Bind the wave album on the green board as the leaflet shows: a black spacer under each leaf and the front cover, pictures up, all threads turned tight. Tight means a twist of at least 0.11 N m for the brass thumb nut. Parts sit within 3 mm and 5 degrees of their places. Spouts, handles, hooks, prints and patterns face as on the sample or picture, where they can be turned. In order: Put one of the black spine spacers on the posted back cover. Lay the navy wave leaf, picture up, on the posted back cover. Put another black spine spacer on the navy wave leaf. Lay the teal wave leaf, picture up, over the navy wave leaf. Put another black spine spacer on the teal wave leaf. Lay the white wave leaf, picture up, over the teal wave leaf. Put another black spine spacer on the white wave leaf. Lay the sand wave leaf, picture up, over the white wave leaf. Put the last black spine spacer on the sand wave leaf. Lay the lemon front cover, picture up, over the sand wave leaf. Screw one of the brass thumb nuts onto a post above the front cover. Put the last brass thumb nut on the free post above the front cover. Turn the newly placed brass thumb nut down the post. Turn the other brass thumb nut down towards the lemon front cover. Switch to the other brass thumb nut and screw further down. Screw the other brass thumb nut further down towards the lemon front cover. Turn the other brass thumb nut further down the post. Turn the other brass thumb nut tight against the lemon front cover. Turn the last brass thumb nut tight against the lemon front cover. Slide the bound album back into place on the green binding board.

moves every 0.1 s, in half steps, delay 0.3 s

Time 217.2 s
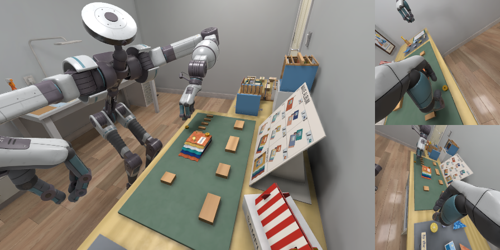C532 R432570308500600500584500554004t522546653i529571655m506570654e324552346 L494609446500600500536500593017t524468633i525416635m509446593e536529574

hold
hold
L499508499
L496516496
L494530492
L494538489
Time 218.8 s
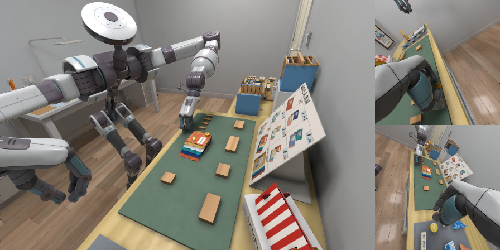C532 R432570308500600500584500554004t522546653i529571655m506570654e324551346 L492624444500600500532500595017t524468633i525416635m509446593e538534569

Li500499501
hold
Lt500499500i500500501
Lt500495500i500504501
hold
Li500504501
Lt500498500i501504500
Li501505500
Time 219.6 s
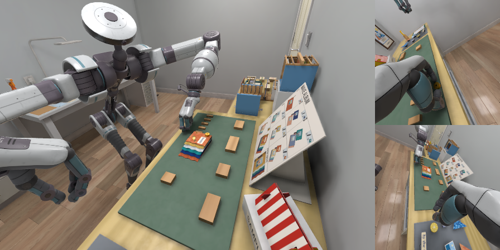C532 R432570308500600500584500554004t522546653i529571655m506570654e324551346 L492625444500600500532500595015t524467633i526417635m509446593e538535568

Lt500498500
Li500504500
Lt500502500i499500500
Lt500500499i500502499m500500499
Lt500497498i501503498m500501496
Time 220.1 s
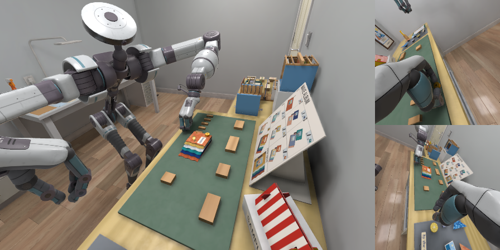C532 R432570308500600500584500554004t522546653i529571655m506570654e324551346 L492625444500600500532500595008t525462633i527422635m509446593e538535568

Lt500495498i501505498
Lm500500496
Lt500496499i500505499m500500496
Lm500500496
Lt501495499m500500496
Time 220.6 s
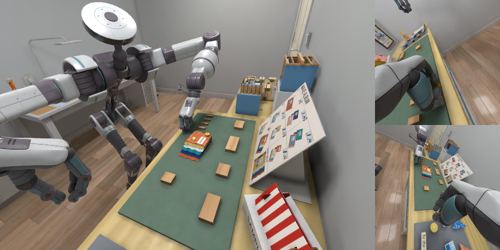C532 R432570308500600500584500554004t522546653i529571655m506570654e324551346 L492625444500600500532500595006t524462632i527424634m509446589e539535568

Li501505499m500500496
Lm500500496
hold
Lt501494498m500499497
hold
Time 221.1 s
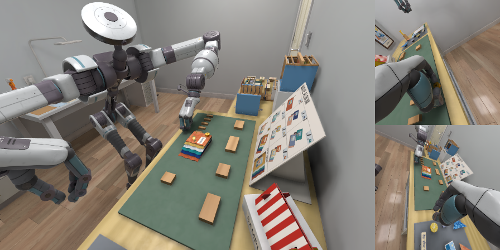C532 R432570308500600500584500554004t522546653i529571655m506570654e324551346 L492625444500600500532500595006t524461632i527424634m509446583e538535568

hold
L501502501
hold
hold
hold
hold
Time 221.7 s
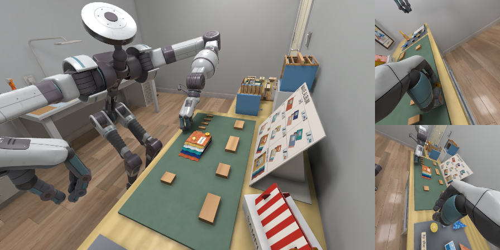C532 R432570308500600500584500554004t522546653i529571655m506570654e324551346 L492625444500600500532500595006t524461632i527424634m509445579e538535568

hold
L500498500
L500494500
L500488500
L500482500
L500472500e496480507
L500466500
L500464500
L500466500
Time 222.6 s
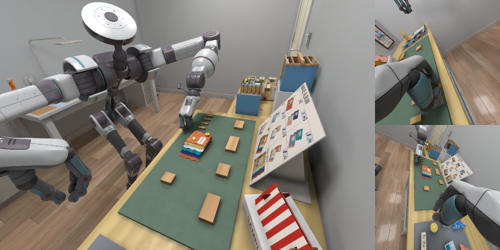C532 R432570308500600500584500554004t522546653i529571655m506570654e324551346 L492623444500600500532500595006t524461633i527424635m509445579e538534569

L501474501
L500482500
hold
hold
hold
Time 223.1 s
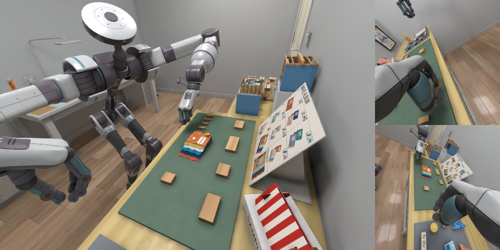C532 R432570308500600500584500554004t522546653i529571655m506570654e324551346 L492615444500600500532500595006t524461633i527424635m509445579e537530571

L501500499500496500500
L501498499500492500500
L501496496500484500500
L503494494500476500500e497484497
L504494490500466500500
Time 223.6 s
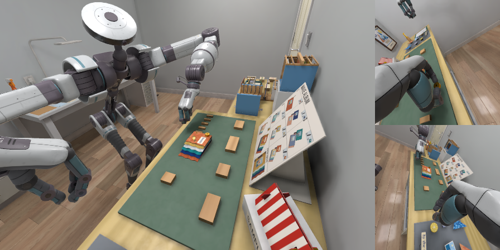C532 R432570308500600500584500554004t522546653i529571655m506570654e324551346 L492614444500600500531500595006t524461633i527424635m509445579e537530571

L503492489499458499500
L504492487499450499500
L506490486499444499500e504496476
L504490484500440500500e504492459
L504490484499438499500e504492448
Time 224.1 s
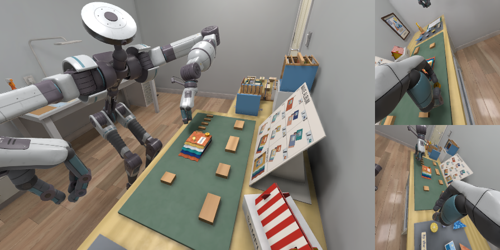C532 R432570308500600500584500554004t522546653i529571655m506570654e324551346 L493612442500600500504500600006t524461633i527424635m509445579e537527569

L506492483499438499500e505492441
L506494483499438499500e504486431
L504496484500438500500e501482422
L503496483501440499500e498480414
L503498483501440499500e494482407
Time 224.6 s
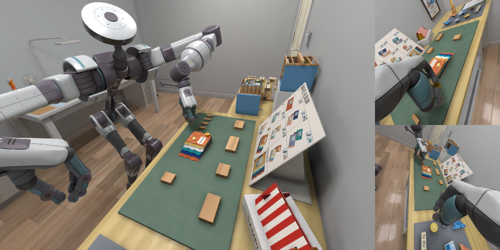C532 R432570308500600500584500554004t522546653i529571655m506570654e324551346 L495610438499600500453500588006t524461633i527424635m509445579e538526560

L504498484501438499500e491480407
L504500484501438499500e491486410
L504502484501438499500e488490410
L504504484501438499500t501495499i500506498m500499500e485496410
L504504484503440500500e483496415
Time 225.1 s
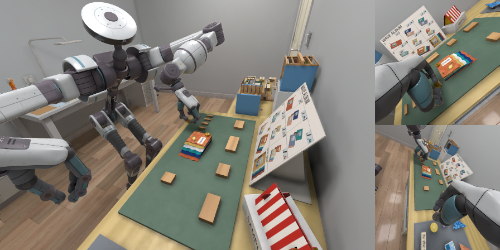C532 R432570308500600500584500554004t522546653i529571655m506570654e324551346 L496609434499600499414500551006t524461633i527424635m509445579e537522540

L504504484503440500500
L504504484503438500500
L504506484503440500500e480498429
L504506484503442500500e469470432
L503504486503446500500e469474438
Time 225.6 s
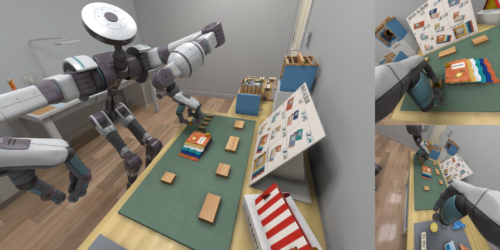C532 R432570308500600500584500554004t522546653i529571655m506570654e324552346 L498610430500600499400500500007t525462634i527425635m509444579e534521520

L501504487503448500500e473474451
L504506490503454500500e473474456
L504504490501460499500e476480462
L503504491500468500500e487494476
L503504491500472500500e486486480
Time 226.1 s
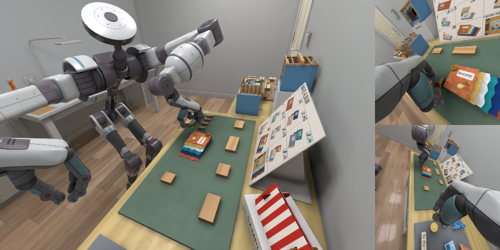C532 R432570308500600500584500554004t522546653i529571655m506570654e324551346 L499611427500600500412500452007t525462634i527425635m509444579e528518504

L503502494501478501500e483478483
L501500496500482500500e482480482
L500500497500488500500
L501500499500492500500
hold
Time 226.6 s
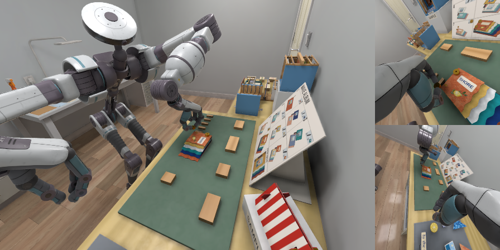C532 R432570308500600500584500554004t522546653i529571655m506570654e324551346 L500612425500600500427500431007t525462634i527425635m509444579e524513497

hold
hold
hold
hold
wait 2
L506502494
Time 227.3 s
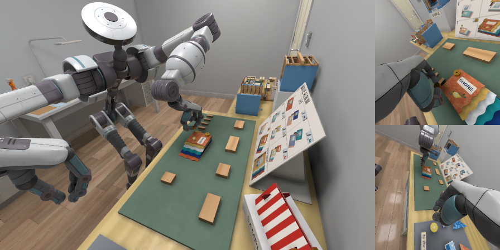C532 R432570308500600500584500554004t522546653i529571655m506570654e324551346 L500612425500600500431500428007t525462634i527425635m509444579e523512496

L508506489
L513508484
L511508483
L510506487
L506506491
L504506496
L501504496
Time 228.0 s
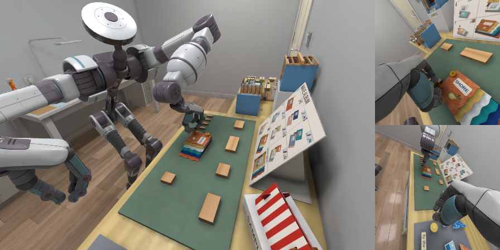C532 R432570308500600500584500554004t522546653i529571655m506570654e324551346 L502613422500600500431500428007t525462634i527425635m509444579e523514494

hold
hold
hold
L501502501
L501504504
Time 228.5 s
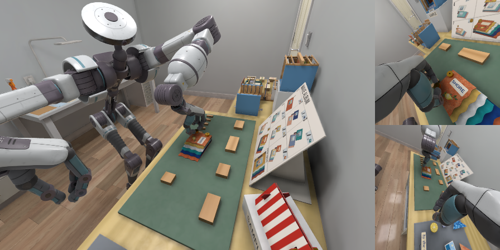C532 R432570308500600500584500554004t522546653i529571655m506570654e324551346 L503614420500600500431500428007t525462634i527425635m509444579e523515493

L503506506e500496503
L501506504
L501504501
L501502501
L501502501
L500502503
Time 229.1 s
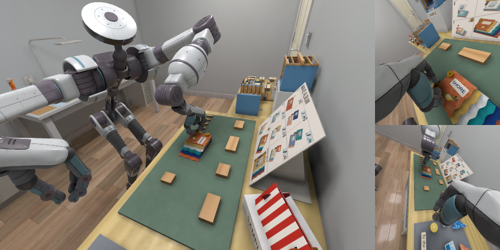C532 R432570308500600500584500554004t522546653i529571655m506570654e324551346 L504615421500600500431500428007t525462634i527425635m509444579e523515494

L499502501
L497500500t501493497i501506497
L497500497
hold
L500500497
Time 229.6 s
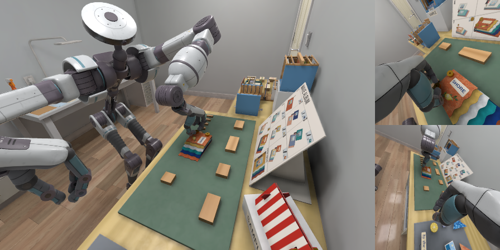C532 R432570308500600500584500554004t522546653i529571655m506570654e324551346 L504616422500600500431500428007t525462634i527425635m509444579e523515494

L501502499
L503502500
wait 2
L501502501
hold
L500502500
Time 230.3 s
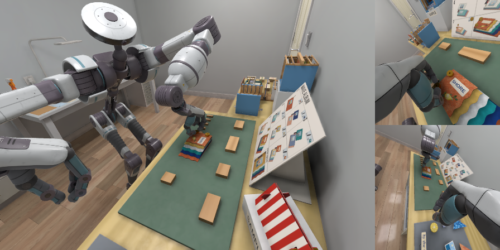C532 R432570308500600500584500554004t522546653i529571655m506570654e324551346 L504616421500600500431500428006t525461633i527425635m509444579e523515493

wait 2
L500502500t501497499i501503499
Lt500500501i500501500
Lt500501500i500499500
hold
Lt500501500i500499500
Lt500501500i500499500
Lt500503500i499497500
Lt500503500
hold
Lt500499500i500499500m500501506
L500498500499500501500i500499500m500500507
L501494501494500506500m500500507
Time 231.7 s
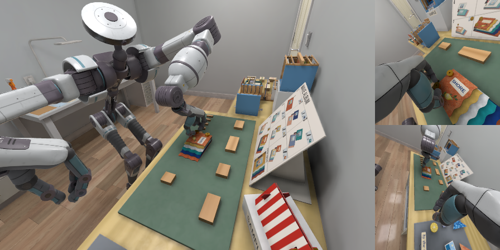C532 R432570308500600500584500554004t522546653i529571655m506570654e324551346 L504616421500600500431500428012t525465633i526421635m509444579e523515493

L501494501493500507500m500500507
L501496501m500501506
Lm500501505
hold
hold
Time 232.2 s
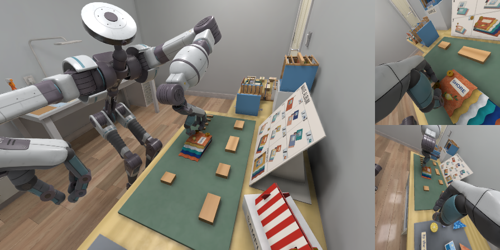C532 R432570308500600500584500554004t522546653i529571655m506570654e324551346 L504616421497600497431496428012t525465633i526420635m509445588e524515496

hold
Lt499499500i500502500
Lt500495500i501505500
hold
Li501505500
Lt500499499i500503499
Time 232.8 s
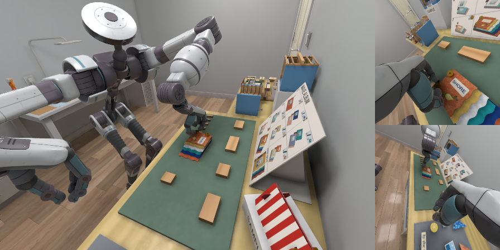C532 R432570308500600500584500554004t522546653i529571655m506570654e324551346 L504615421497600496431495428011t524464633i526420635m509446592e524516497

Lt501491495i502510494m500500497
L500500500t502483491i503517490m500501496
Lt502481490i503518489
L500500500500504500500t502479490i504520489m500500496
L500500500500522500500m500500496
L503500500499546501500m500500496e504488521
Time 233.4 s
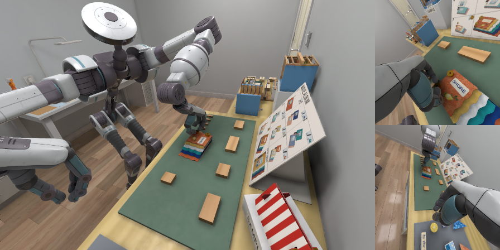C532 R432570308500600500584500554004t522546653i529571655m506570654e324551346 L504616421497600496431495428005t524460632i527425635m509446590e524516497

L503500500499578501500m500500496
L506500500500602500500e519480564
L504502499500614500500m500500496
L504500499500616500500e546520607
L504500499499616501500
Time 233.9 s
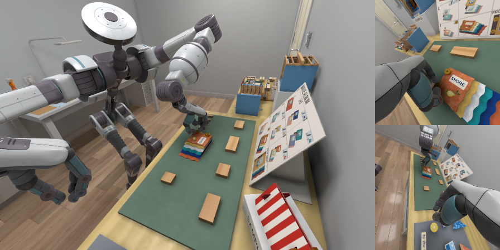C532 R432570308500600500584500554004t522546653i529571655m506570654e324552346 L504615421495600498412495452004t524460633i527425635m509446584e526513501

L506502497499616501500m500498498
L504502499499612501500e529524613
L501502499499606501500
L501502499499594501500e513514581
L503502497497582503500
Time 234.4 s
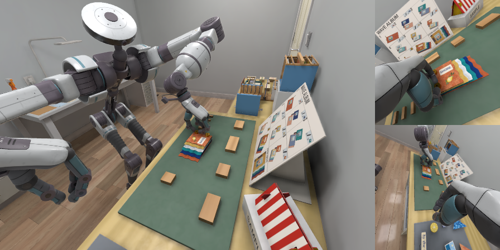C532 R432570308500600500584500554004t522546653i529571655m506570654e324552346 L505616421496600504413494549004t523460633i527425635m509446580e534517525

L501502499499574504500e503502542
L499502499500570503500
L499504499500566503500
L500502497500562503500e513540515
L500502497500560503500e521576515
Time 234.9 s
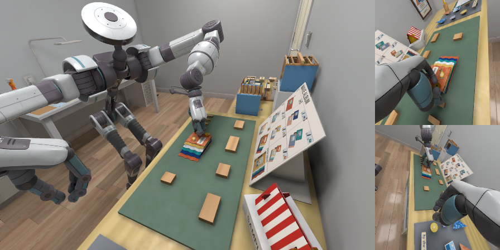C532 R432570308500600500584500554004t522546653i529571655m506570654e324551346 L505616420499600506475494597005t523460633i527425635m509444579e537520543

L500502497500564503500e526608508
L500500497500568503500e523618500
L499500499500570503500
L499500499501574501500
L497500500501582501500
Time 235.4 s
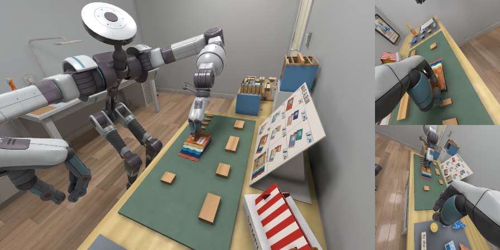C532 R432570308500600500584500554004t522546653i529571655m506570654e324552346 L505616420502600505531494595005t523460633i527425635m509444579e540532546

L496500499501590501500e498544431
L494500500501602501500
L494500500501610499500e487524397
L494502500503616500500e481514391
L496502501504618499500e475496388
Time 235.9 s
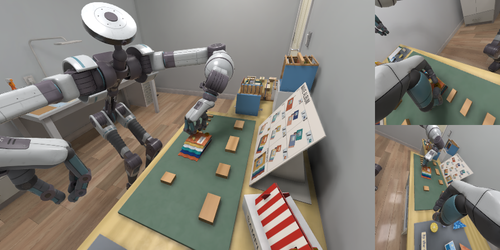C532 R432570308500600500584500554004t522546653i529571655m506570654e324551346 L504616419505600502584495554005t523460633i527425635m509444579e542550537

L494502503504618499500e473484397
L497502503503616497500e471478407
L497502503503616497500e468450418
L497502503501618496500e461406422
L500502503501618496500e460390438
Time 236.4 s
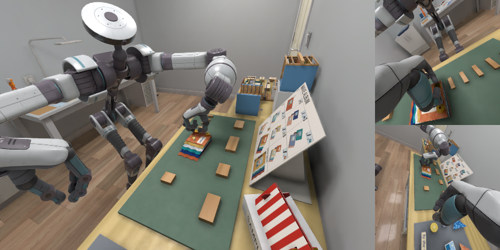C532 R432570308500600500584500554004t522546653i529571655m506570654e324551346 L503616420504600496591495458005t523460633i527425635m509444579e538553513

L501502504501614496500t504479489e467418456
L501502504503596497500e477450475
L503502503501572496500e484464485
L503502500500540497500
L503502500500516497500
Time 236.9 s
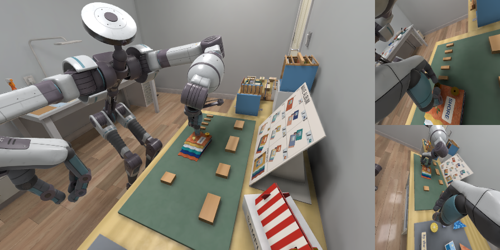C532 R432570308500600500584500554004t522546653i529571655m506570654e324552346 L503616421499600494512494401005t523460633i527425635m509444579e530535497

hold
hold
R504504507501496501500 L501500499t503483491i503516491
R510508518503492500500 L501496499500498500500t501493497i501507497
R520516537506486500500 L501492501500490500500t500501500i500499500e500494503
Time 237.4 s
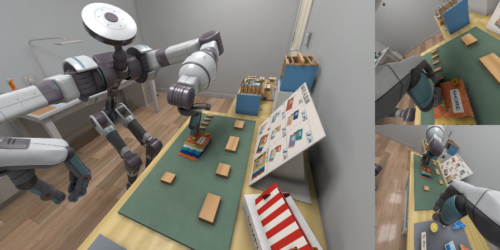C532 R432570308500600500584500554004t522546653i529571655m506570654e324552346 L503616421499600495477495403005t524460633i527425635m509444579e529530495

R529522554508480500500 L501486501500478500500e500494503
R540530573511472500500 L500482500496464501500t500501500e504494513
R547540589514466500500e532516490 L500486500493448501500t500503500i499497500m500501503e510500518
R553544597516462499500e538516490 L503490497490424499500t500506500i499493500m500501508e514504531
R554540602517462497500e544514490 L503494494489404497500t500509501i499491500m500502509e514504537
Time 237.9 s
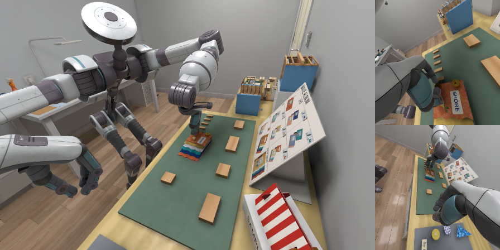C532 R435572315500600503579498562004t522546653i529571655m506570654e326552345 L503614421499600495484495401006t524461633i527425635m509444579e528529496

R553544603518462496500e551520488 L501498496489392497500t500508502i499491500m500501509e517506545
R553544603518462496500e555526490 L503496494490390496500t500504500m500500506e519502552
R554546602518460493500e561528490 L506496491491390494500e520496556
R554544602518462493500e565528491 L507496490491390494500m499499502e517486559
R553546603518462493500e566532493 L508500491494388494500e516482561
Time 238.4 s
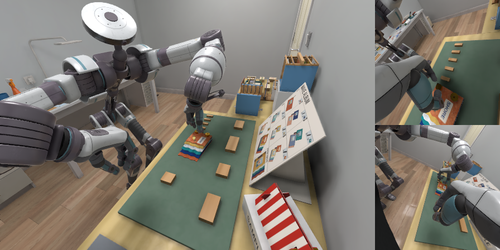C532 R448583340498599515555488583004t522546653i529571655m506570654e336556343 L504612420508599489550486415018t524469634i525415635m509447588e532530503

R553542603517462491500e572534495 L511496491494388494500m500500501e510474561
R551542599517464489500e574536497 L511498491497390497500e509470557
R550542594517466489500e572536501 L514498491497390500500e503464557
R546540587516470490500e571536502 L516500493497388500500e499454552
R541536580514472491500e568534505 L516500493497390500500e489440545
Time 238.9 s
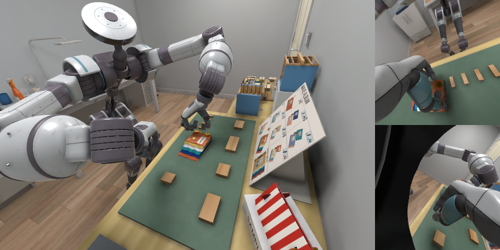C532 R460594367497596529523473593004t522546653i529571655m506570654e353564341 L507611418523597500597477494021t524470633i525413635m508446592e535525516

R537532568511478491500e558532507 L514500494497396500500e479426533
R531530556510482493500e551528508 L514500494497400500500e466412517
R527532544506488494500e540524508 L514500494499406499500e452400497
R523536531503494497500e530520507 L513500496497410497500e435388478
R521536521501498499500 L511502497497414497500e418382458
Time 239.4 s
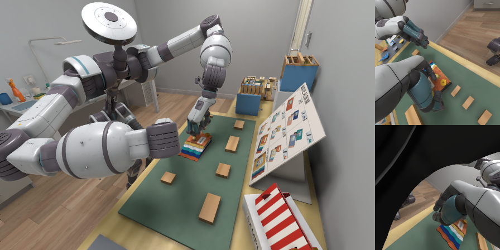C532 R471604389495592539496460592004t522546653i529571655m506570654e370573342 L510611417514597519560477576021t524470633i525413635m509446593e533512527

R517530514 L508502500499424499500e421400455
R513522510 L508500500500434497500e449442469
R513520507 L511500500500440497500e479476487
R516518507 L510500499500438497500e490490493
R517514503 L508500500499432499500e496498493
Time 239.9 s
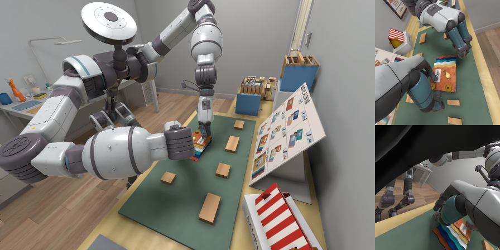C532 R477612397495591542489458590004t522546653i529571655m506570654e378578344 L512611416497597523490477597021t524470633i525413635m509446593e517486521

R516510499 L507498499499426499500e510514496
R513506496 L507498499499420496500e527536498
R508506497 L507500499497412494500e540558497
R506504497 L506504500497404494500e548576491
L506502500497396492500e549592476
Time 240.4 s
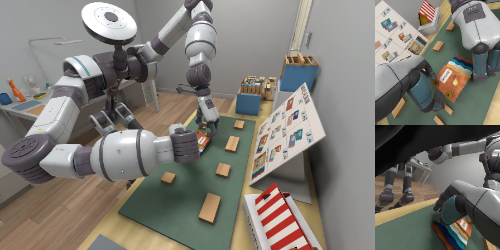C532 R481616398495591542489458590004t522546653i529571655m506570654e382580345 L514611416485597517438477575021t524470633i525413635m509446593e515485519

R504500499t499499500 L504502499500392489500e548610457
L501504499501390487500e527594436
Rt499498500 L499506499503390489500
L494506497507390490500e473520408
Rt498497501 L491504497508398491500
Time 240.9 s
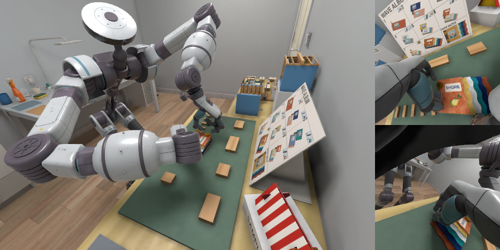C532 R482616398495591542490458590003t522547653i529571655m506570654e383580345 L516611415482598500402482503021t524470633i525413635m509446593e527505515

L494504497511416491500
R500500500 L496504499511442494500e479510448
L497504500507472499500
L497502500503492500500
hold
